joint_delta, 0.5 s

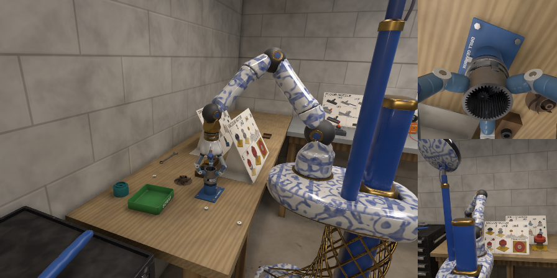R joints 11 34 46 112 -35 49 63, 443 172 958, 0 -3 -100, 99 -16 0, 43, tips 0 -29 135, 25 15 134, -26 15 135. Torso joints 581. Base. Camera 104 1017 1416, 36 -87 -32, -92 -39 3

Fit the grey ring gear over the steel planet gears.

R489483487530477459529485t500514493i484489491m518489490
